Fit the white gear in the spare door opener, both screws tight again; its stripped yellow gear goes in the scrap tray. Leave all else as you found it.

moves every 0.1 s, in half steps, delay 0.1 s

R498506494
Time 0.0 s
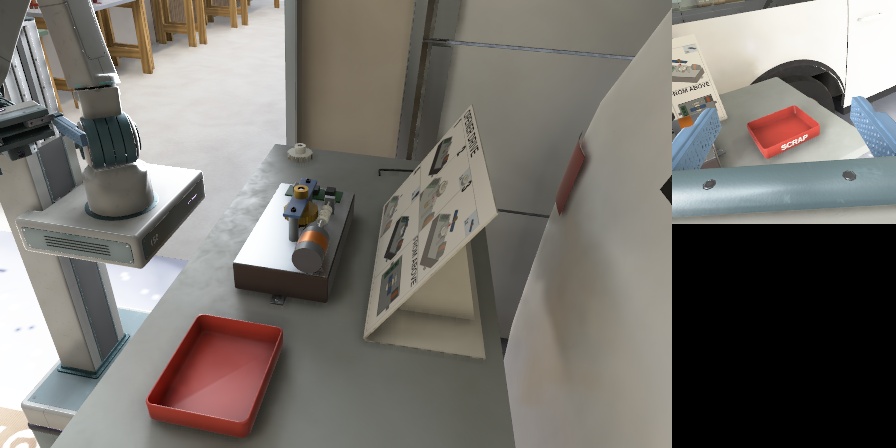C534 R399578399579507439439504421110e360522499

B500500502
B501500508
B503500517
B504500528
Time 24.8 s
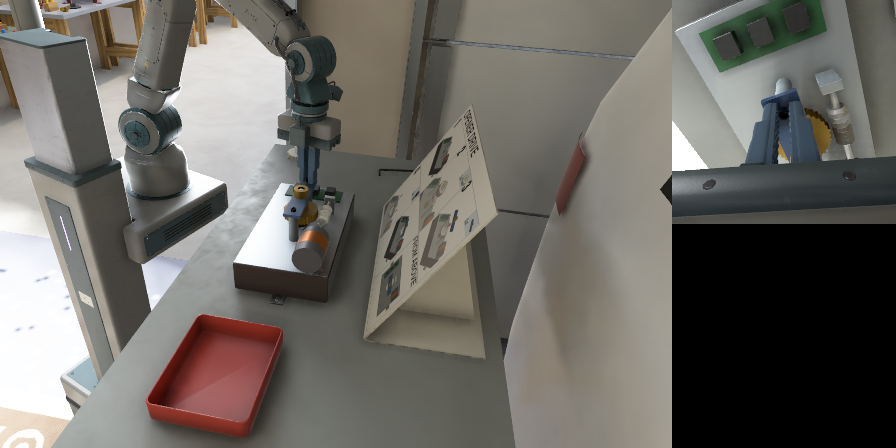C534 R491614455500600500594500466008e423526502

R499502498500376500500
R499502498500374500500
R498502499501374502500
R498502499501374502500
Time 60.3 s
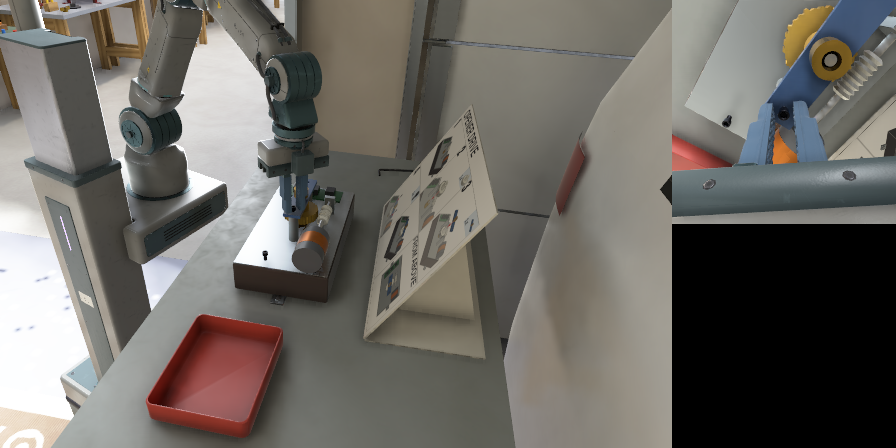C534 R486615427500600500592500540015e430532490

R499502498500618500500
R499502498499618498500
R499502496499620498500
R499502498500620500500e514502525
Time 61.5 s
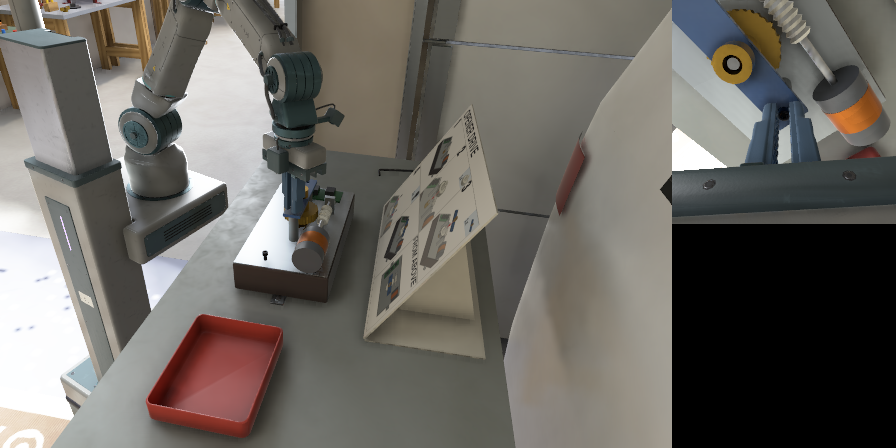C534 R486615427500600499579500439009e434533494

R499502498501380502500
R499502498501380502500
R499502498501380502500
R499502498502380501500
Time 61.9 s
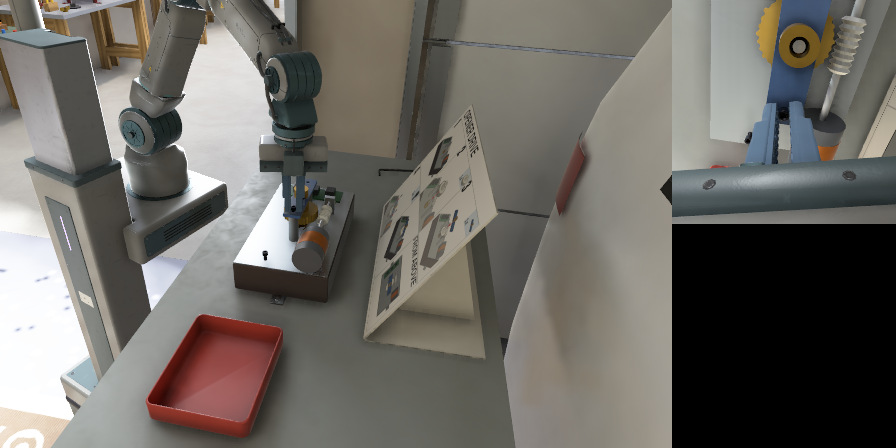C534 R486614427500600500598500519009e431532491

R499502498502382501500
R499502498500382500500
R499502498500380500500
R499502498500380500500
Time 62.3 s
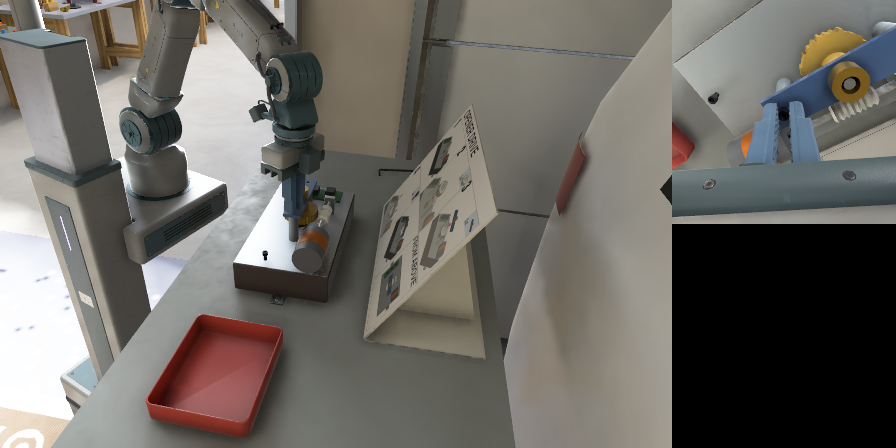C534 R486614427500600500550500586009e428532488

R499502496501380502500e483494493
R499502496501380502500
R499502496502382501500
R499502498502382499500
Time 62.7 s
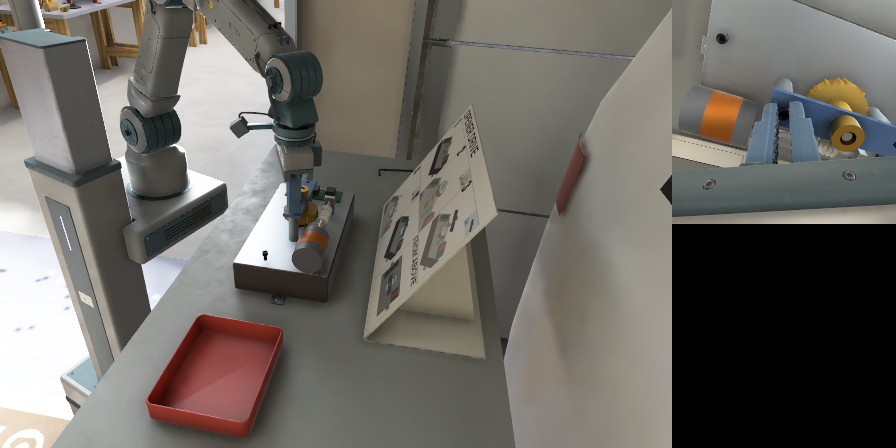C534 R486614428500600500467500595009e425531485

R499502498500380500500
R499502498500380500500
R499500498500380500500
R499500496501380502500
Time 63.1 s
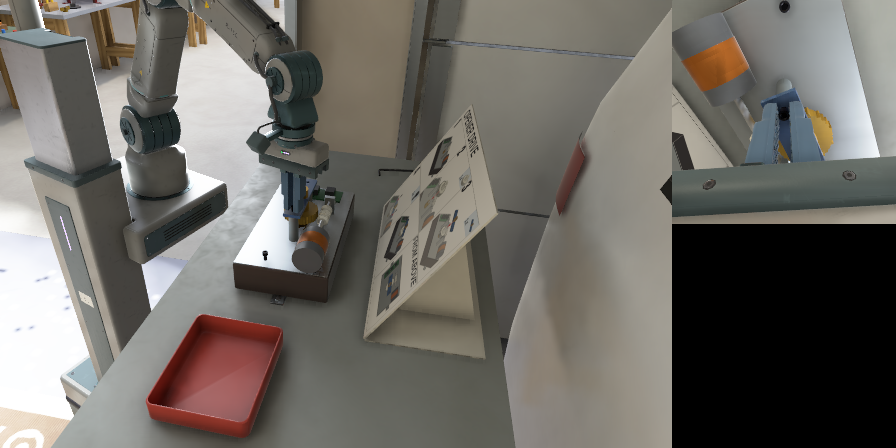C534 R486614428500600500407500538009e422531482

R499498496501382502500
R499498498501390502500
R499500498502428499500
R498502499502470499500
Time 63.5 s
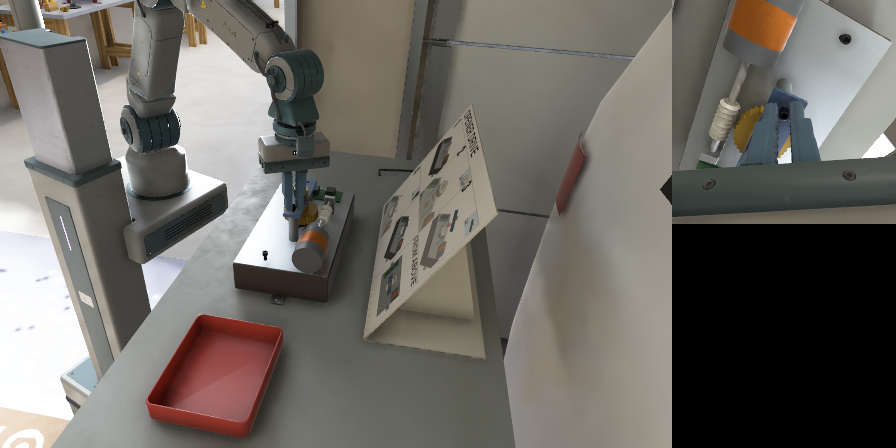C534 R486614427500600499410499457009e420531480

hold
R499502498
R499500498
R499490498
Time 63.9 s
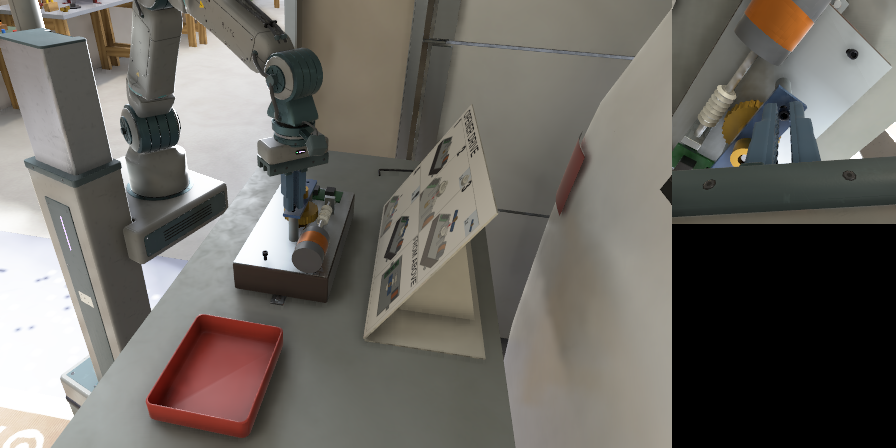C534 R486613427500600500416500446009e420531480

R495478497500502500500
R478472490500504500500
R458478479500508500500
R438510468500514500500
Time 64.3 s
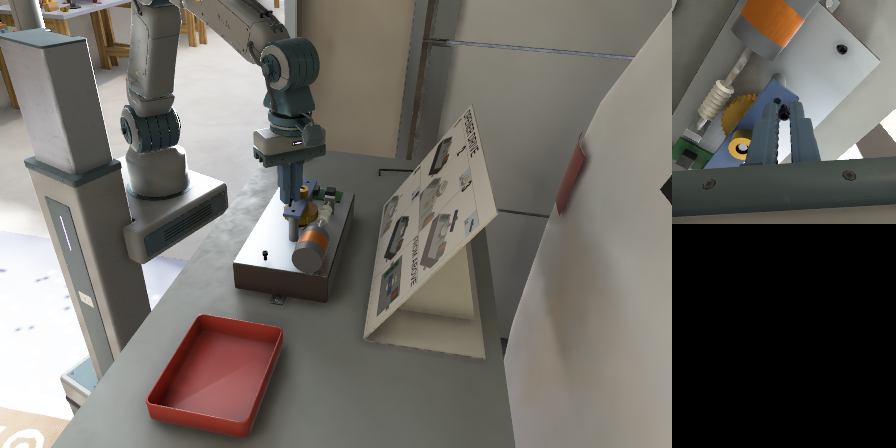C534 R483609426500600500415500447009e418530481

R431546464500518500500
R439572470500516500500
R454576478500512500500e491500492
R476566488
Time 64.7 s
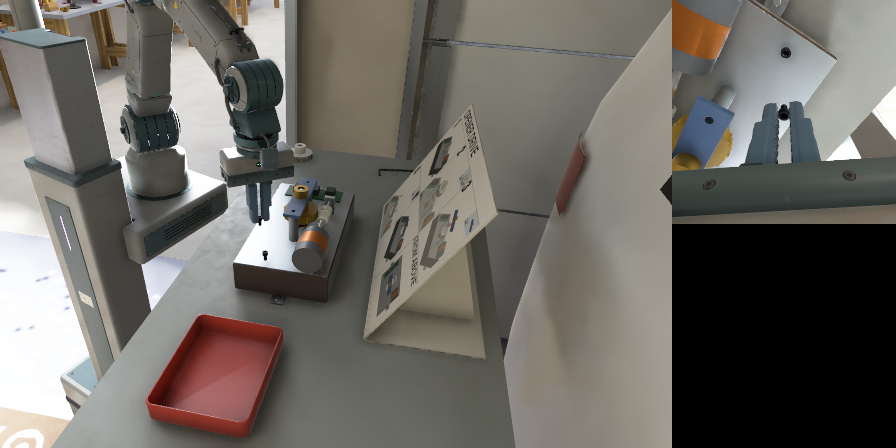C534 R470618420500600500410500457009e415529480

R492550494
R499528498
R500512500
hold
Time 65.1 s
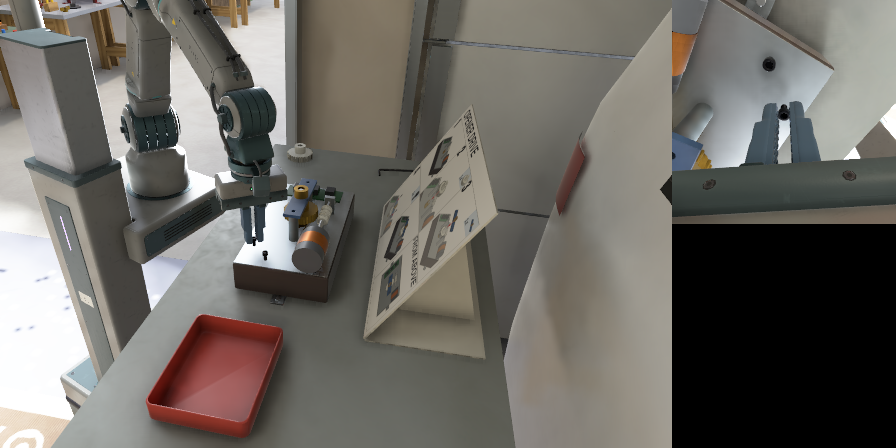C534 R469627419500600500409500458009e415531477

hold
hold
R499504498
R499506498
R499510498
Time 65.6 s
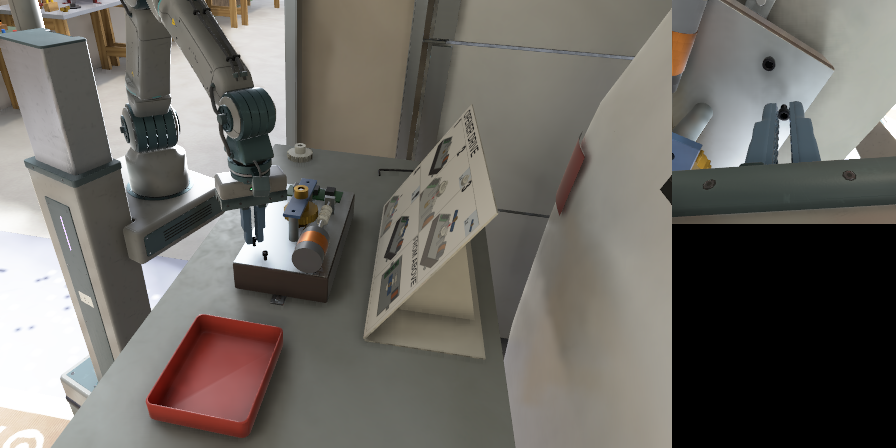C534 R469627420500600500409500458009e415531477

R499510496
R499510496
R499502498
hold
hold
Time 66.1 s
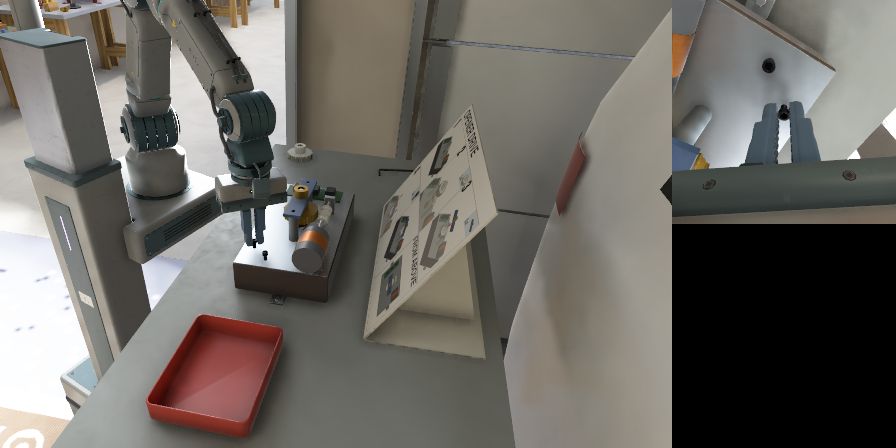C534 R469628419500600500409500458009e415531476

hold
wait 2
R499502498500500500510
R499502496500500500509
hold
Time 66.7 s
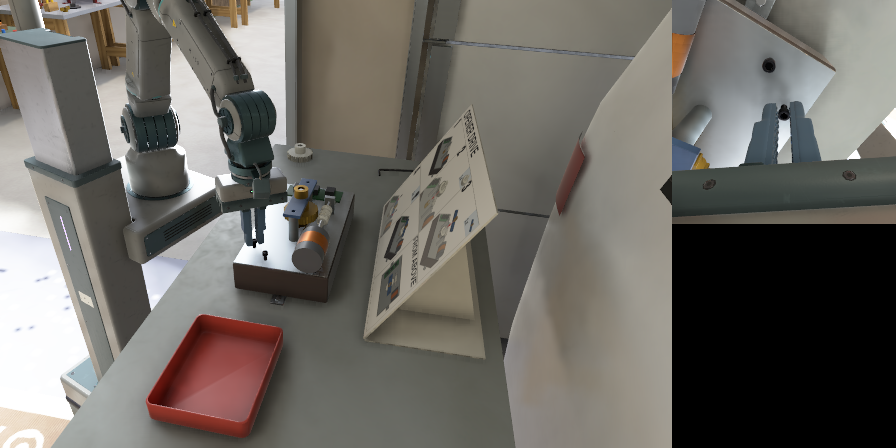C534 R469628419500600500409500458019e415531476

hold
hold
R499492498
R500478500500500500497
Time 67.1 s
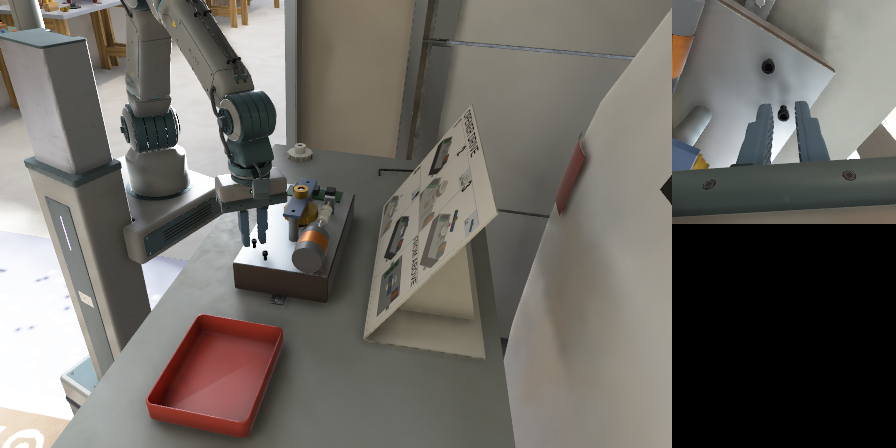C534 R469628419500600500409500458018e415531476

R498456501497496497500
R499440504493490492503
R512432519487480483500
R530434537479468477513
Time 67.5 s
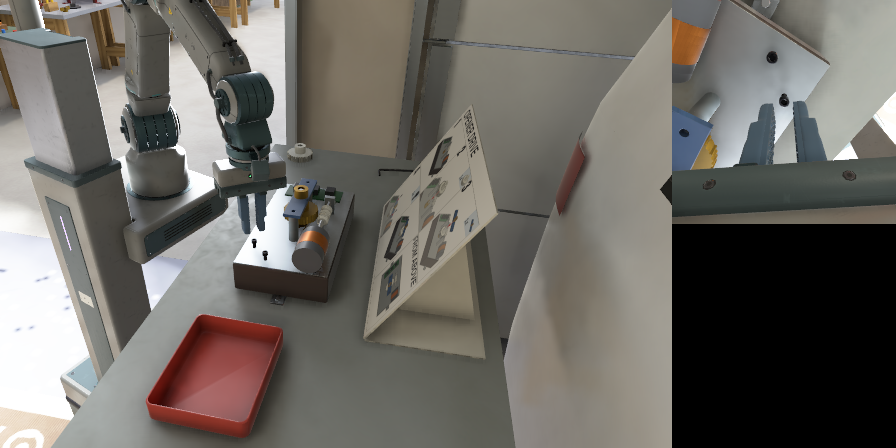C534 R469619420503600497410501456018e412528480

R544446549474466476500
R552460549475468478500
R559474549475470480512
R562486553472468483500
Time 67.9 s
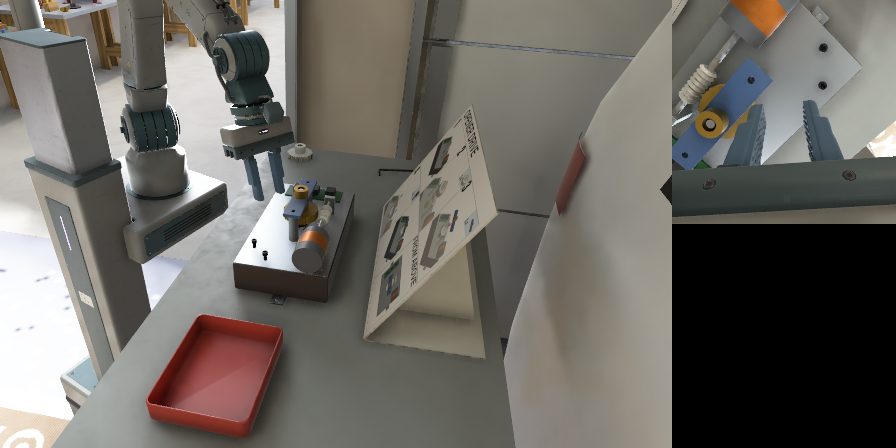C534 R477607429521596483422506437031e404523494

R560498555470468484503e482490543
R543512539480476489500e489496526
R519520515489488493500
R508516506
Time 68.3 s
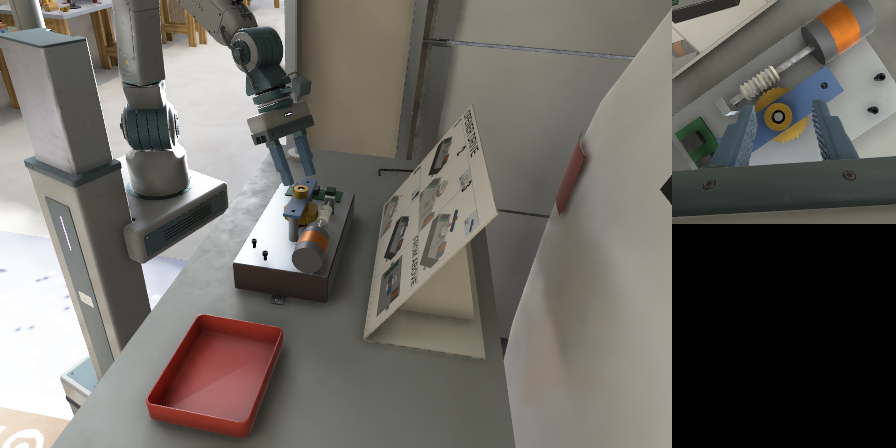C534 R488606440535589472436500423046e399521501

hold
hold
hold
hold
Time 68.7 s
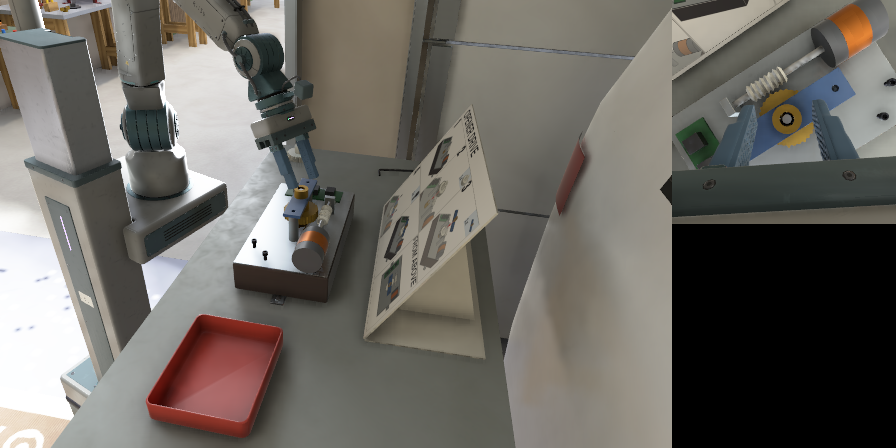C534 R489608441537588471438500422046e400521501

hold
hold
R495500497
hold
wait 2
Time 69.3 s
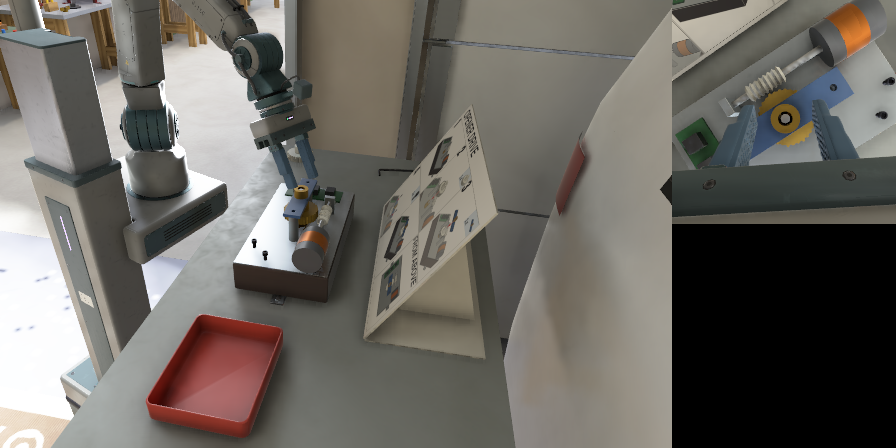C534 R489608440537588471437501422046e399521501

R498514499498498501500
R498526499499496502500
R498530499
R497524497
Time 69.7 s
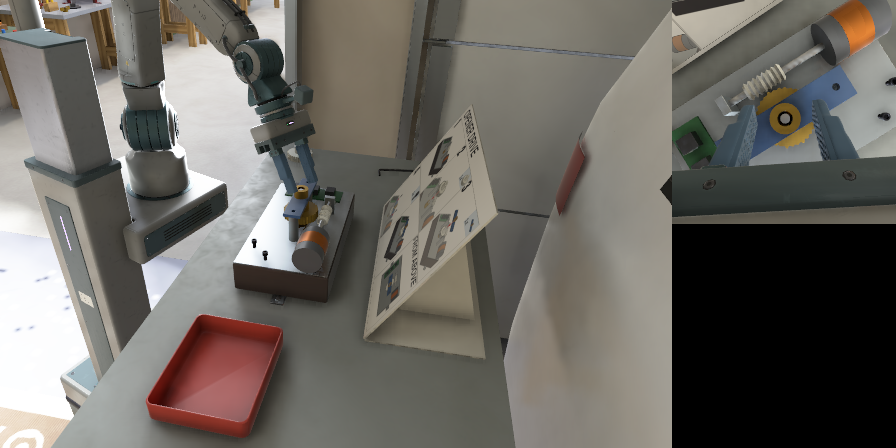C534 R489611440536588471439499421046e400521500

R496514499
R498506499
hold
hold
R497500497500518500500
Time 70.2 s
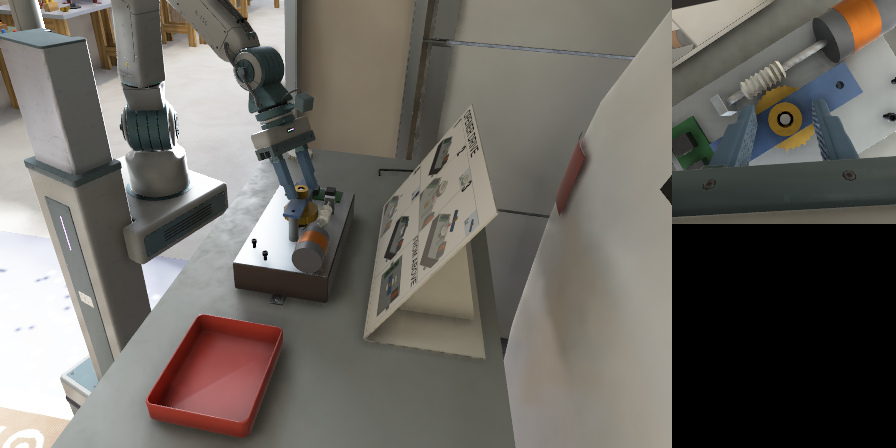C534 R489613441536588471439499421046e400522498

R496500495500534500500
R497500497499542498500
R497500497499538498500
R497500497499524498500
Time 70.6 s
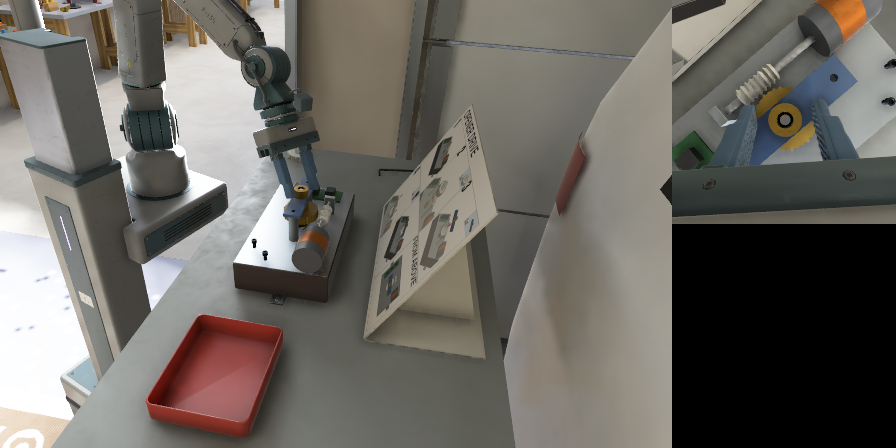C534 R489613440530588464425499434046e402522498

hold
hold
hold
hold
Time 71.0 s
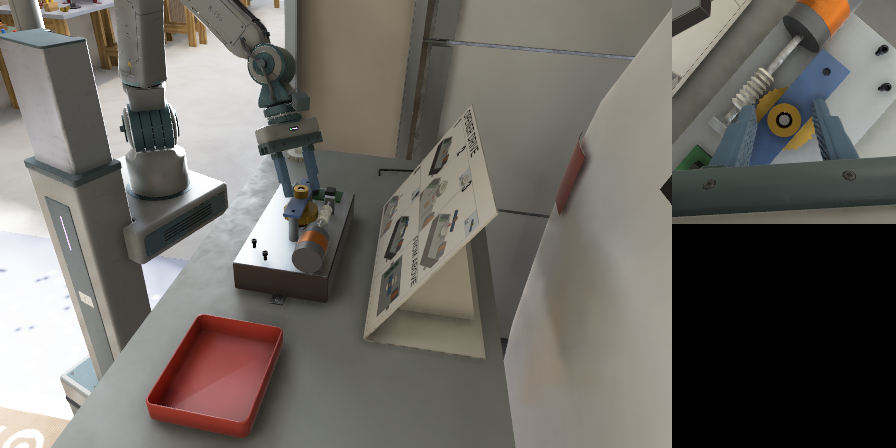C534 R489613440527588461418500442046e403522499

hold
R498502499500500500460
R498502499500500500460
R498502499500500500464
hold
R498496499
R498484499502500501500
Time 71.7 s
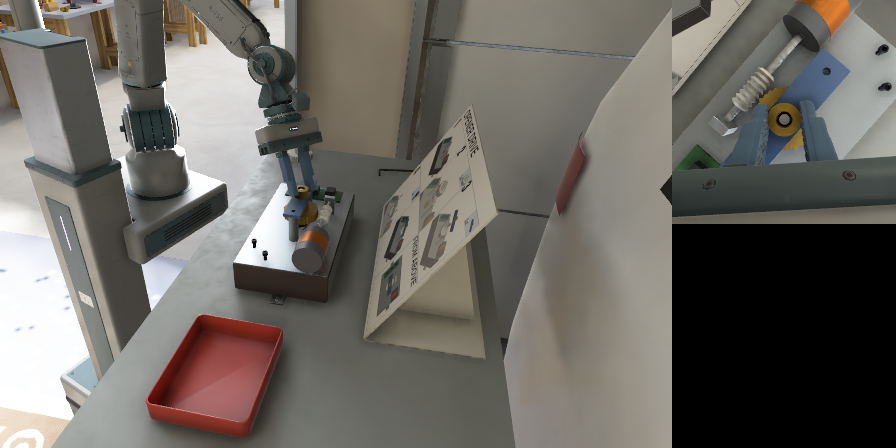C534 R489613440527588461418500443026e403522499

R499472498
R498466499
R483468505
R453476516
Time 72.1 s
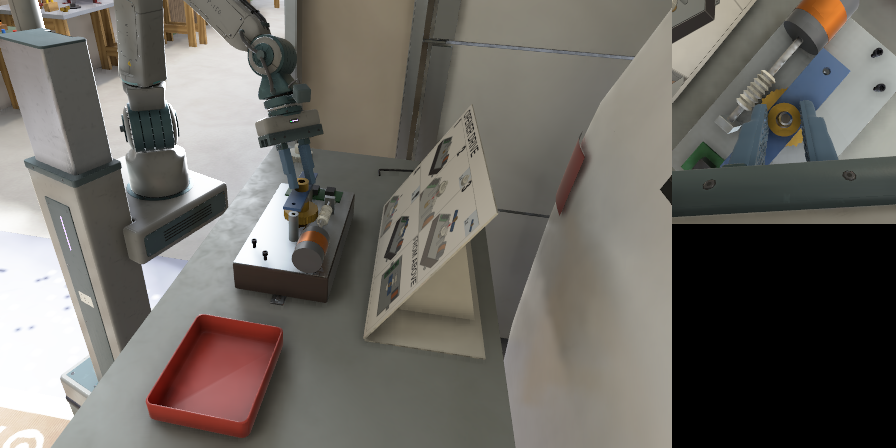C534 R489609440527588462418500443026e402522501

R431496527
R425518529
R442546524
R468574512
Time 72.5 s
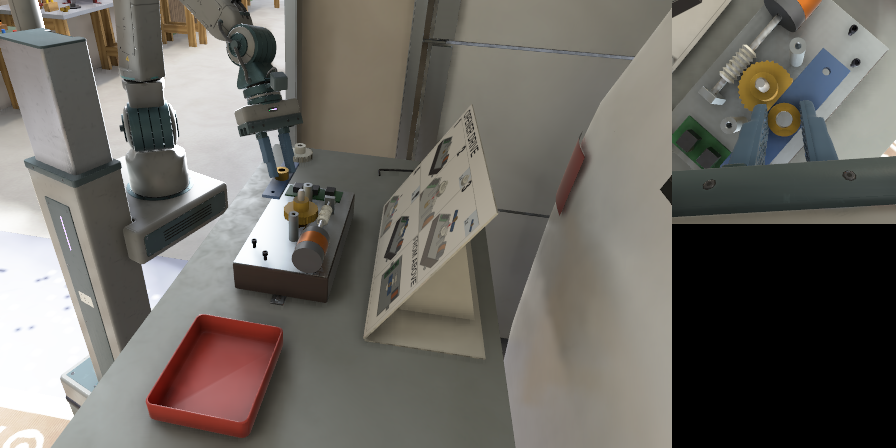C534 R477607445527588461418500443026e396520513

R488580502
R497566497
R498542499
R498526501
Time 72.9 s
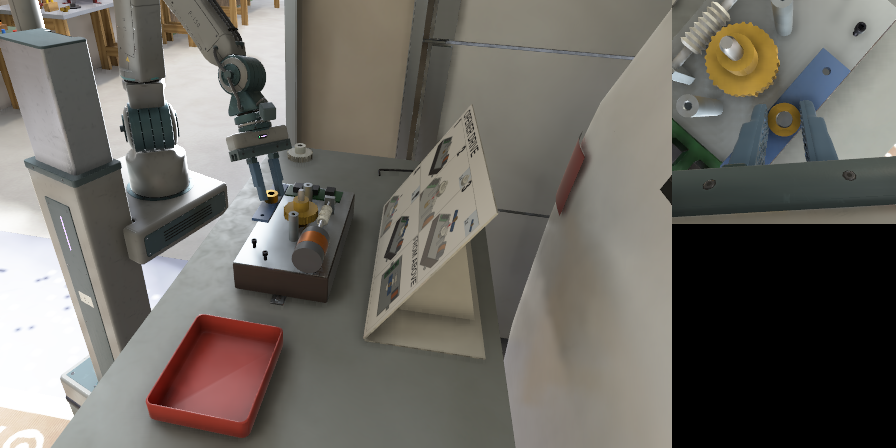C534 R474622446526588461418499443026e397520509

R498518499
R498516499
R498512499
R496506499
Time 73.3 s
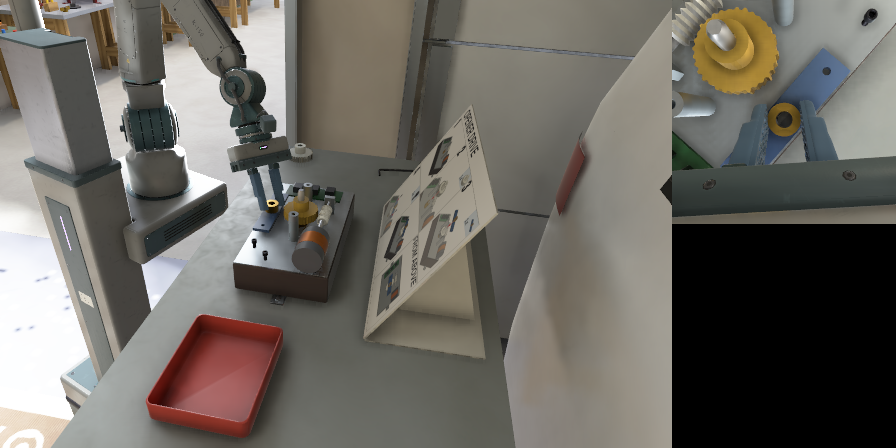C534 R474626447526588461418499443026e399521505

hold
hold
R497500497
R497500497500500500512
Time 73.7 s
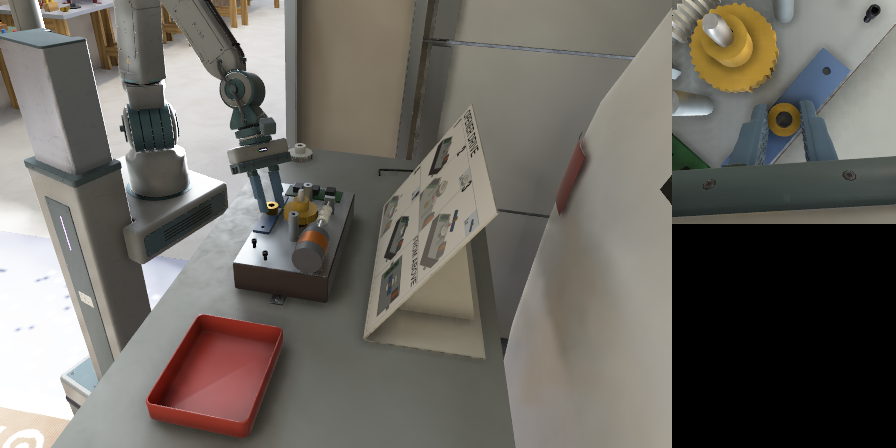C534 R474627447527588461418500443026e399521505

hold
hold
hold
R497490497
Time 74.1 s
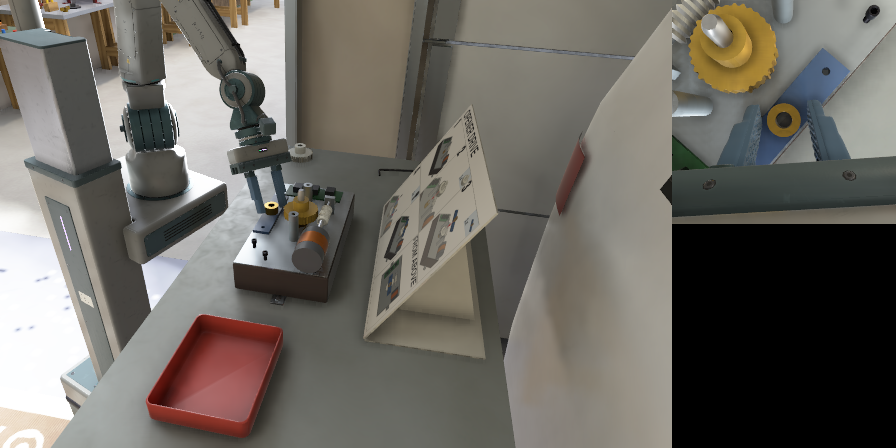C534 R474627447527588461418500443038e399521505

R499470496
R514456492498500499506
R542450485495502497500
R558460478494502495509
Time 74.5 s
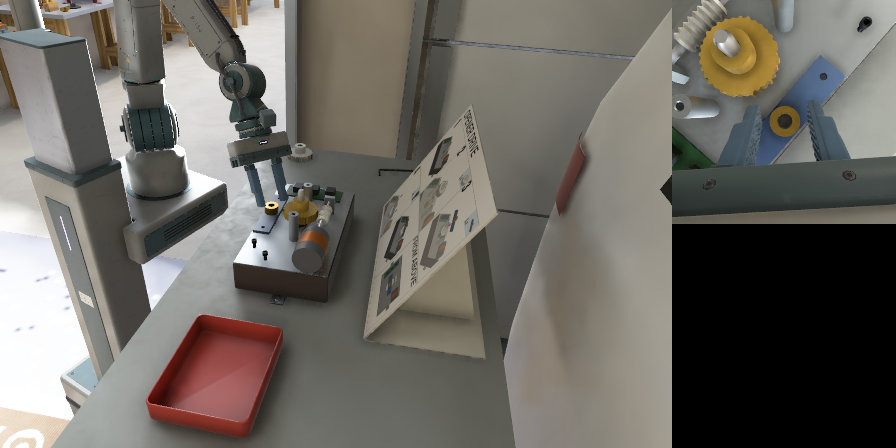C534 R475622446527588460418499443039e398520508

R560474476494502495500
R544492479494502495500e519504465
R526506484
R512518486
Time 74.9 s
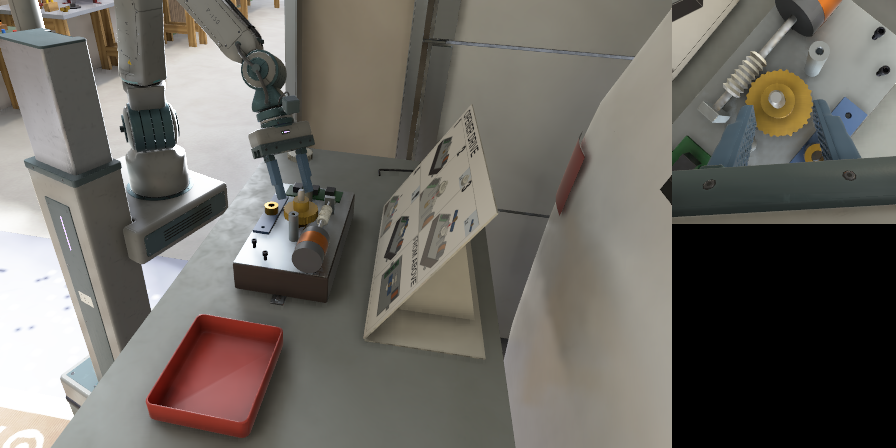C534 R486616443529585456417499444048e401521502

R507524489
R503522491
hold
hold
